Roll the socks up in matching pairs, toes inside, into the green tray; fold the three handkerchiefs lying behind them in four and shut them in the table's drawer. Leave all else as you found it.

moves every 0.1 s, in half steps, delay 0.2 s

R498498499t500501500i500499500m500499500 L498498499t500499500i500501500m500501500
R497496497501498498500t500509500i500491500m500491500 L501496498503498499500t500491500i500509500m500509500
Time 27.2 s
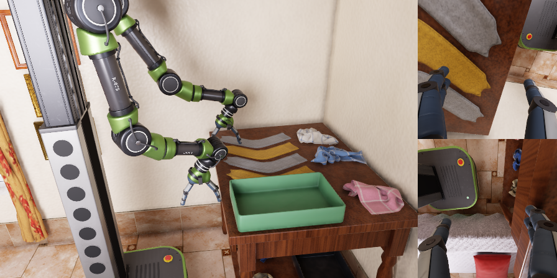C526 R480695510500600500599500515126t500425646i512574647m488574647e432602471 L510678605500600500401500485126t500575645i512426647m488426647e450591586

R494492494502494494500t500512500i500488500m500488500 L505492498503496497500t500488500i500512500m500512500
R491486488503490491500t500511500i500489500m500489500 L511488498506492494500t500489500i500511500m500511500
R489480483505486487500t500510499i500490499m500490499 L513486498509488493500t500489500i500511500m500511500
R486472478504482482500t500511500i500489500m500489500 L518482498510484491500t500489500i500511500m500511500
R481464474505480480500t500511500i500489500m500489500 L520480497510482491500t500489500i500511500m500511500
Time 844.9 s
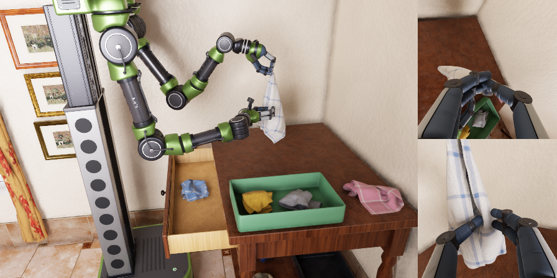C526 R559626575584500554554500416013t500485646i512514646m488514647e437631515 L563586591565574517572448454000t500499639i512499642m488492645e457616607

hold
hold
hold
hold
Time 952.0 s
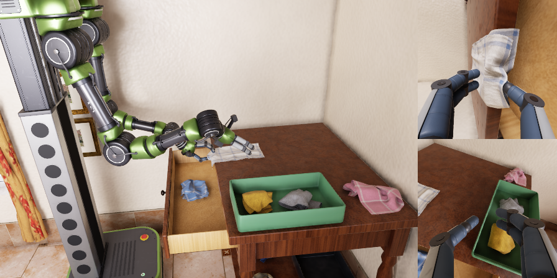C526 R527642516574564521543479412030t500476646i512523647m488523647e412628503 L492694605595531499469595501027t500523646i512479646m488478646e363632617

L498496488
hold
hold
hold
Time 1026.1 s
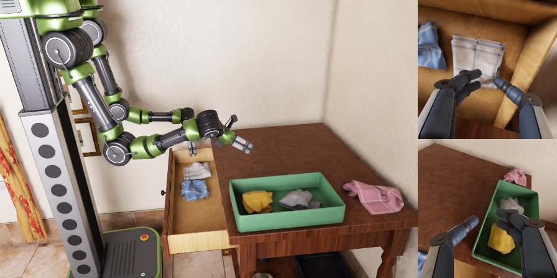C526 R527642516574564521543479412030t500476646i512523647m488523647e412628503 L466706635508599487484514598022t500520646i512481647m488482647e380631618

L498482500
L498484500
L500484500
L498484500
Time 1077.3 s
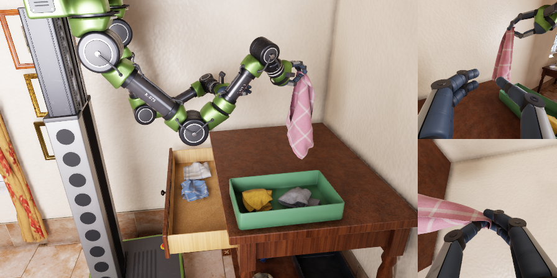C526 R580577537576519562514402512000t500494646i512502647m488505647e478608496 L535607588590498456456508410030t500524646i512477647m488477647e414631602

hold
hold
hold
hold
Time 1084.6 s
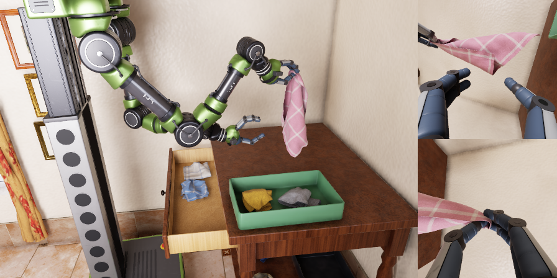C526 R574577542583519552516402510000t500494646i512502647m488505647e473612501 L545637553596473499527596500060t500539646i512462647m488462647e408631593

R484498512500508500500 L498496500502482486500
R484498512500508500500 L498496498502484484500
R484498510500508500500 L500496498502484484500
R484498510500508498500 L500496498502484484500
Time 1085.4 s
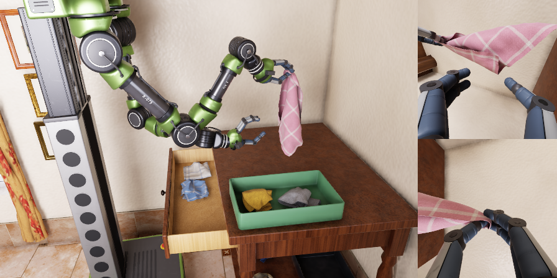C526 R570577544588519545516402509000t500494646i512502647m488505647e470613504 L545636553590460516539592508060t500539646i512462647m488462647e414630588

R489498506500504500500 L500496498504488486500
R491498507500504500500 L500496500502488488500
R491498505500504500500 L500496500501490490500
R493498505500504500500 L500496500501492492500
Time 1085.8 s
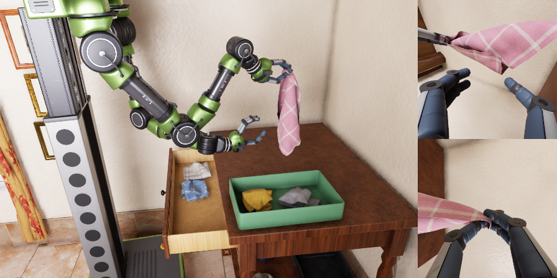C526 R569577545589519542517402508000t500494646i512502647m488505647e469614505 L545635553585452522546588513060t500539646i512462647m488462647e418629585

R493498503
hold
hold
hold
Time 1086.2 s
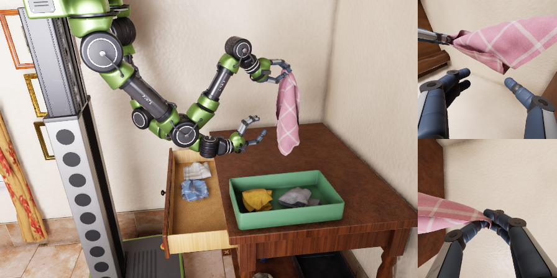C526 R568576546589519541517402508000t500494646i512502647m488505647e468614506 L545635553582449525549586515060t500539646i512462647m488462647e421629583

hold
R498498502504502503500
R498498500510502503500
R498498500515504506500
R498500500521504509500
R498500500527506512500
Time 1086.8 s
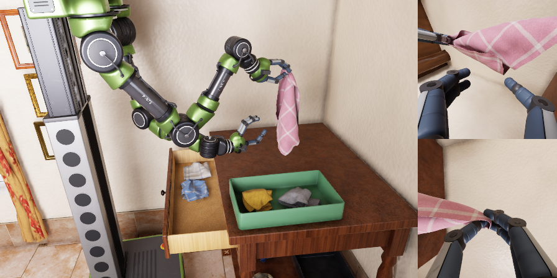C526 R568576546589519540518402506000t500494646i512502647m488505647e468614506 L545635553582449525549586515060t500539646i512462647m488462647e421628583

R498498500532506515500
R496498499536508515500
R496498499538508518500
R496498501540508518500
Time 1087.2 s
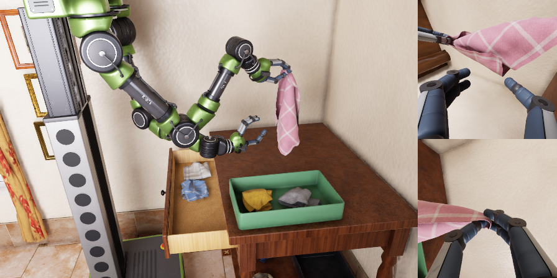C526 R568577546590519540524403493000t500494646i512502647m488505647e468614505 L545635553582449525549586515060t500539646i512462647m488462647e421628583

R498498502542508518500i500486493
R498498500542508518500
R498498500542508518500
R498498500542508518500
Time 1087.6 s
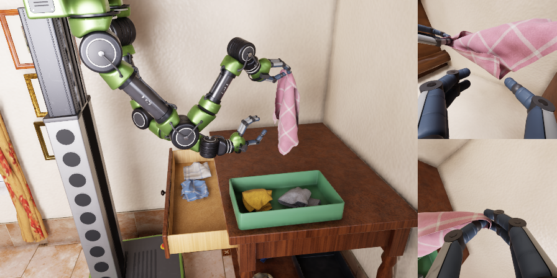C526 R568577546590519540532409472000t500494646i512502647m488505647e469615503 L545635553582449525549586515060t500539646i512462647m488462647e421628583

R496498501542508518500
R496498501540508518500
R496498501538506516500
R498498502534506515500
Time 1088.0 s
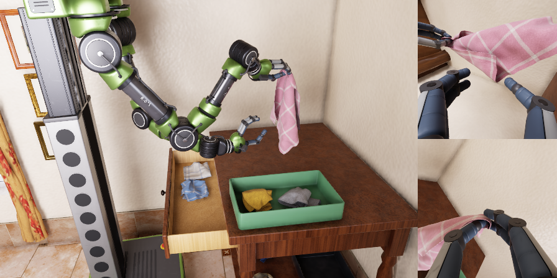C526 R568577546589519540539422451000t500494646i512502647m488505647e468615501 L545635553582449525549586515060t500539646i512462647m488462647e421628583

R498498500530506513500
R498498500525506510500
R498498502519504507500
hold
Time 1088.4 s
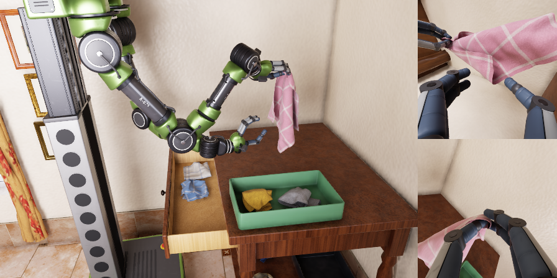C526 R568576546589519541543436436000t500494646i512502647m488504647e467616499 L545635553582449525549586515060t500539646i512462647m488462647e421628583

hold
hold
R496500499
hold
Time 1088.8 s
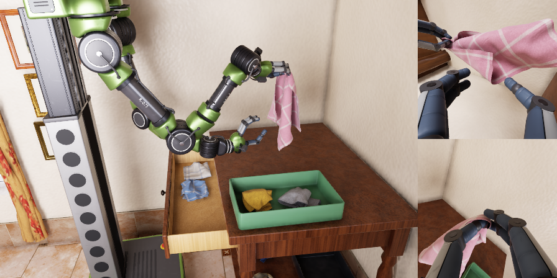C526 R568576546590518541543443430000t500494646i512502647m488504647e466617498 L545635553582449525549586515060t500539646i512462647m488462647e421628583

hold
hold
R498498502
R498498502500500502500
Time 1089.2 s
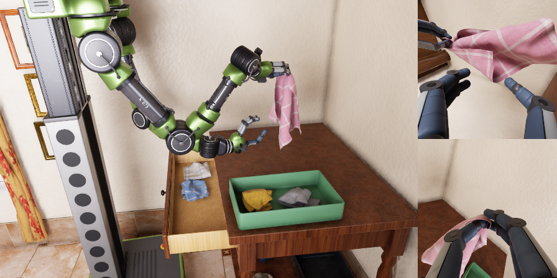C526 R568577546589518541543443430000t500494646i512502647m488504647e466617498 L545635553582449525549586515060t500539646i512462647m488462647e421628583

hold
hold
hold
hold
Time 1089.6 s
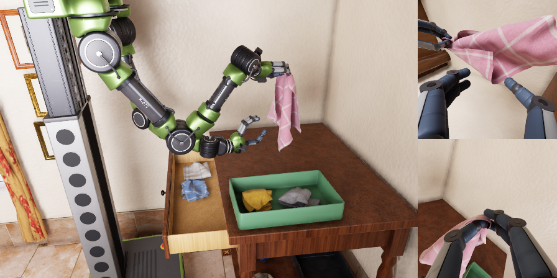C526 R568577546589519541544443430000t500494646i512502647m488504647e466617498 L545635553582449525549586515060t500539646i512462647m488462647e421628583

hold
hold
hold
hold
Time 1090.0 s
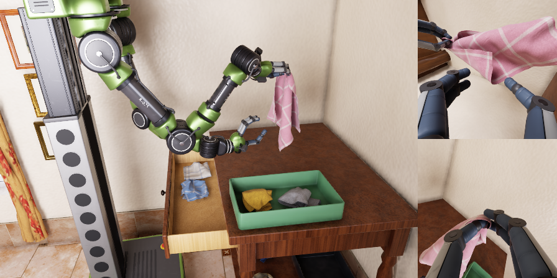C526 R568577546589519541544443430000t500494646i512502647m488504647e466617498 L545635553582449525549586515060t500539646i512462647m488462647e421628583

hold
hold
hold
hold
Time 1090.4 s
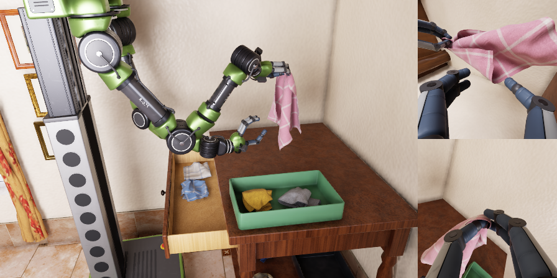C526 R568577546589519541544443430000t500494646i512502647m488504647e466617498 L545635553582449525549586515060t500539646i512462647m488462647e421628583

hold
hold
hold
hold
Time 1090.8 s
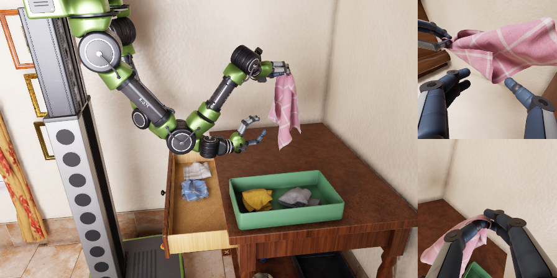C526 R568577546589519541544443430000t500494646i512502647m488504647e466617498 L545635553582449525549586515060t500539646i512462647m488462647e421628583

hold
hold
hold
Lm500499500
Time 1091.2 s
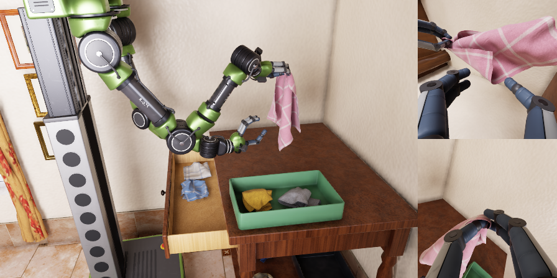C526 R568577546589519541544443430000t500494646i512502647m488504647e466617498 L545635553582449525549586515060t500539646i512462647m488462647e421628583

L498496502496502497500
L500496502490504497500t500501500i500499500m500498500
L501494504483506493500m500499500
L501492506477510493500t500502500i500498500m500498500
L503490509473512490500
L503490509469514489500t500502500i500498500m500498500
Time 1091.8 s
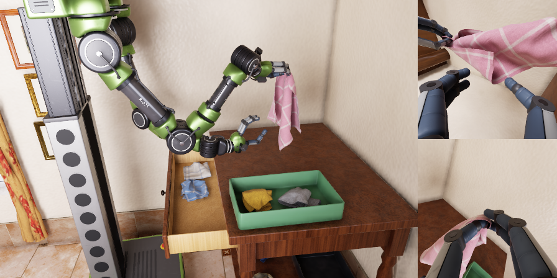C526 R568577546589519541544443430000t500494646i512502647m488504647e466617498 L545635553582449526550586511061t500540646i512462647m488461647e421629583

L505490509469514489500
L505490509467514489500t500502500i500498500m500498500
L507490509467514489500m500498500
L509490509467514489500t500502500i500497500m500498500
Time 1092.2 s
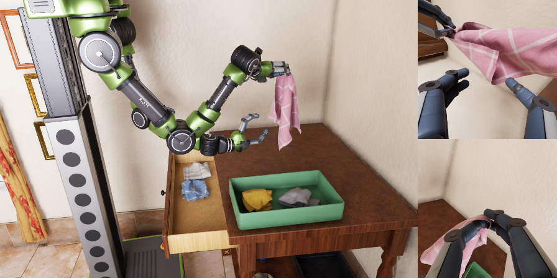C526 R568577546589519541544443430000t500494646i512502647m488504647e466617498 L546633555581448529555583495065t500542646i512460647m488460647e420629584

L509492509467514489500m500498500
L511492510467514489500t500502500i500497500m500498500
L511492510467514489500m500498500
L511492510467514489500t500502500i500498500m500498500
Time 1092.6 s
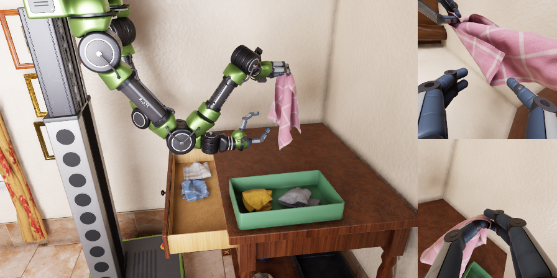C526 R568577546589519541544443430000t500494646i512502647m488504647e466617498 L548632556580449532559578476069t500543646i512458647m488458647e420629585

L510494512467514489500m500498500
L513494510469514489500
L515494506477510493500
L518490503
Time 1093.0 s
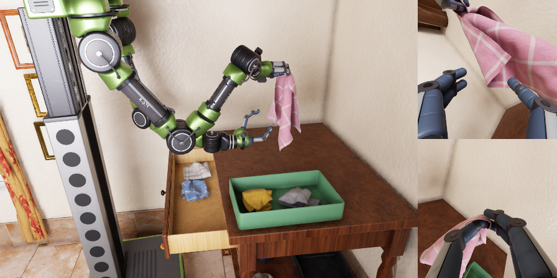C526 R568577546589519541544443430000t500494646i512502647m488504647e466617498 L550631558580450535560568459072t500545646i512456647m488456647e420629586

L520490501
L520488499
L520486499
L518486499
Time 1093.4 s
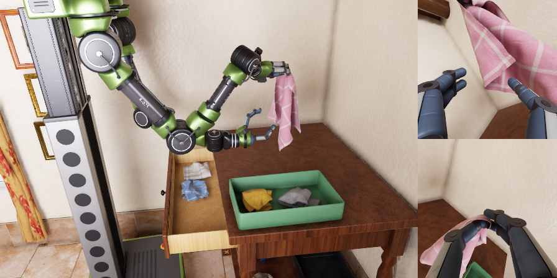C526 R568577546589519541544443430000t500494646i512502647m488504647e466617498 L553630558580452536561562450073t500546646i512455647m488455647e422629586

L516484500
L512482502
L510478501
L506476503
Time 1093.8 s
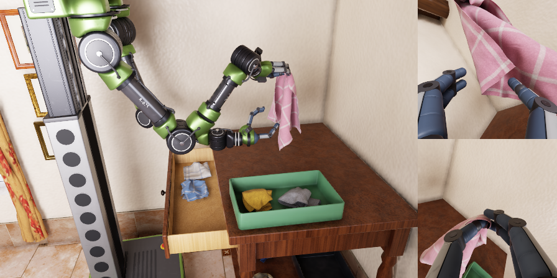C526 R568577546589519541544443430000t500494646i512502647m488504647e466617498 L556629558580452536561562450073t500546646i512455647m488455647e425628585

L504474503
L502474502
L498474500
L496474499
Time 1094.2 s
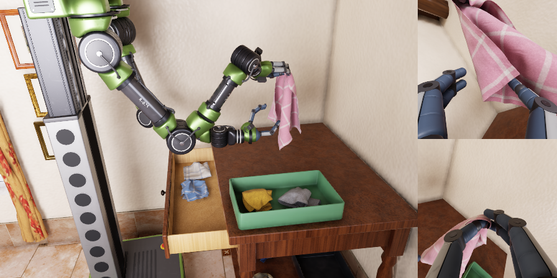C526 R568577546589519541544443430000t500494646i512502647m488504647e466617498 L557625558580452536561562450073t500546646i512455647m488455647e426627584

L494476499
L492478499
L492480499
L492484499
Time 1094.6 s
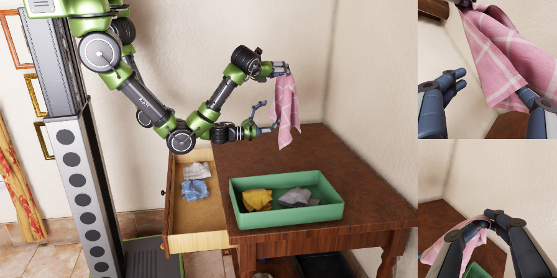C526 R568577546589519541544443430000t500494646i512502647m488504647e466617498 L557622558580452536561562450073t500546646i512455647m488455647e425628585

hold
hold
hold
hold
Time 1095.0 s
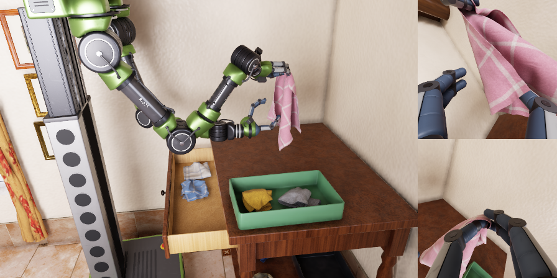C526 R568577546589519541544443430000t500494646i512502647m488504647e466617498 L557619558580452536561562450073t500546646i512455647m488455647e424628585

hold
L498498500t500498500i500502500m500502500
L500500498t500494500i500504500m500505500
L503502496t500497500i500503500m500503500
L503504496t500495500i500504500m500504500
L503504496t500484497i500513498m500513498
L503504496t500495500i500505500m500505500
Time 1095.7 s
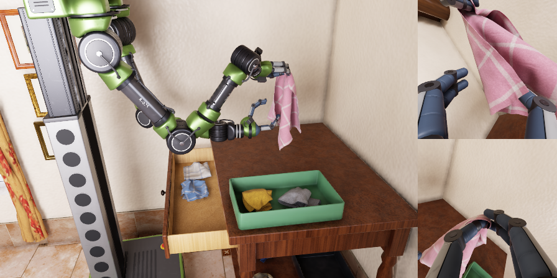C526 R568577546589519541544443430000t500494646i512502647m488504647e466617498 L557620557580452536561562450066t500542646i512458647m488458647e425628585

L501504496t500499500i500501500m500501500
L501504496t500495500i500504500m500504500
L501504496t500499500i500504500m500503500
L501504496t500493499i500506499m500506499
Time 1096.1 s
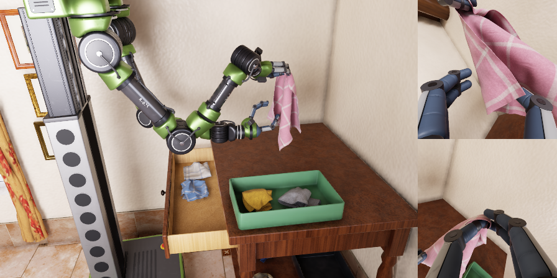C526 R568577546589519541544443430000t500494646i512502647m488504647e466617498 L558621557580452536561562450054t500535645i512464647m488464646e426627584

L501504496t500499500i500502500m500502500
L501504496t500494500i500504500m500504500
L501504496t500485496i500512498m500511498
L501504496t500496501i500504501m500504501
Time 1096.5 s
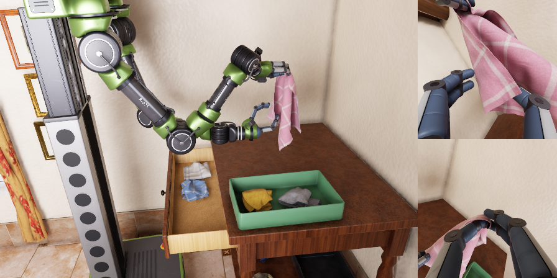C526 R568577546589519541544443430000t500494646i512502647m488504647e466617498 L558621556579452536561562450043t500529645i512469646m488469646e426627584

L499504496t500500501i500504501m500503501
L499504496t500496500i500504500m500504500
L501504496t500481493i500516495m500515496
L501504496t500470485i500524490m500524491
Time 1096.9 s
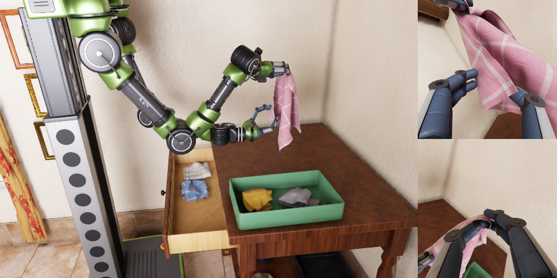C526 R568577546589519541544443430000t500494646i512502647m488504647e466617498 L558622555580452536561562450031t500523645i512476647m488475646e427627583

L501504496t500474486i500522491m500522491
L501504496t500484493i500515495m500515495
L501504496t500492498i500509498m500509498
L503504496t500491497i500511497m500511497
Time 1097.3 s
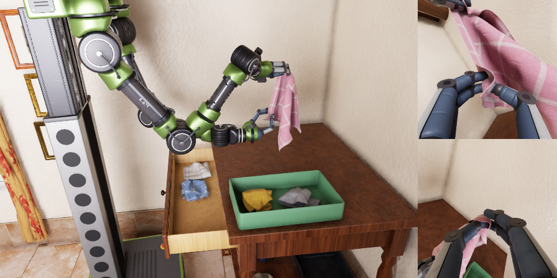C526 R568577546589519541544443430000t500494646i512502647m488504647e466617498 L559623555580452536561562450000t500501636i512493641m488492641e428627583

L503504496t500490495i500512495m500512495
L503504496t500488494i500514494m500513494
L503504496t500486492i500515493m500515493
L503504496
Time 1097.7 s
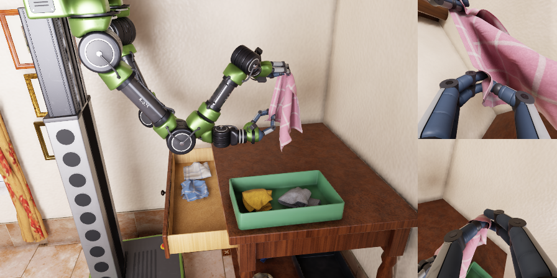C526 R568577546589519541544443430000t500494646i512502647m488504647e466617498 L560624554580452536561562450000t500501638i512493643m488493643e429626582

L503504496t500485492i500516493m500516493
L503504496
Lt500485491i500517492
Lt500484490i500518491m500517491
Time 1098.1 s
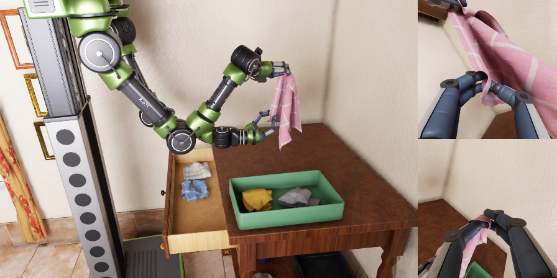C526 R568577546589519541544443430000t500494646i512502647m488504647e466617498 L560625553580452536561562450000t500500638i512493644m488493643e430626581

Rt500520489i500484492m500484492
Rt500523487i500481490m500482491
Rt500526484i500479488m500479489
Rt500529481i500477486m500477487
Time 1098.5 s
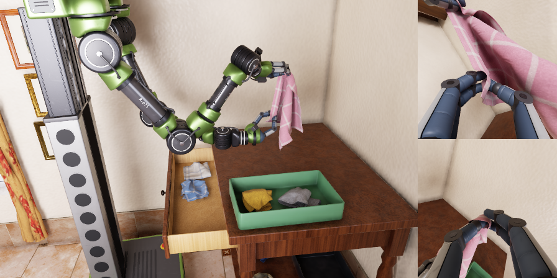C526 R568577546589519541544443430000t500494646i512502647m488504647e466617498 L561625553580452536561562450000t500500639i512493644m488493644e430625581

Rt500531479i500475485m500475486
Rt500532478i500474484m500474485
hold
hold
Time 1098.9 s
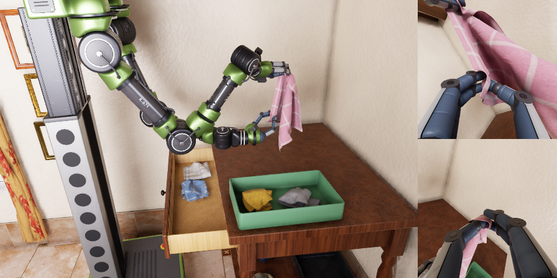C526 R568577546589519541544443430000t500495646i512502647m488504647e466617498 L561625553580452536561562450000t500500639i512493644m488493644e430625581

hold
hold
hold
hold
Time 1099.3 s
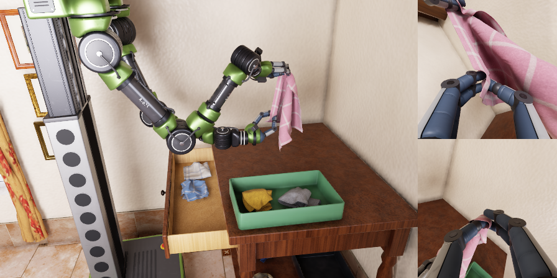C526 R568577546589519541544443430000t500495646i512502647m488504647e466617498 L561625553580452536561562450000t500500639i512493644m488493644e430625581

hold
R498498502498498498500 L493498503498500502500
R498500502497494495500 L489496506495502503500
R496502501493492491500 L482494511493502507500
R496502499490488488500 L478492515491502509500
R496504499486486486500t500530480i500476485m500476486 L471492520488502510500
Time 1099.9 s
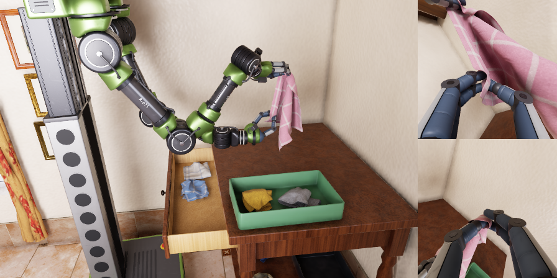C526 R568577546589519542544442432000t500495646i512502647m488504647e466617498 L560625553580453537560562449000t500500639i512493644m488493644e430626581

R496506499482482485500t500525485i500480489m500480490 L467492519486502512500
R498508502480480483500t500520489i500484492m500485492 L465492521484502514500
R498510502480478483500t500517492i500487494m500487494 L463490521482502515500
R498510502479478481500 L461490518482502515500
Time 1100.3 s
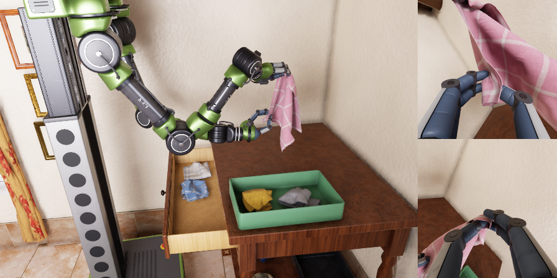C526 R568578546587516547545434440000t500495646i512502647m488504647e466617498 L556625556583460539555562444000t500500639i512494644m488493644e424628584

R495512503479478481500t500517491 L459490518482504515500
R495514503479478481500 L459490516482504515500
R495514503479478481500 L459490516481504517500
R497514504479478481500 L461490516481502517500m500517492
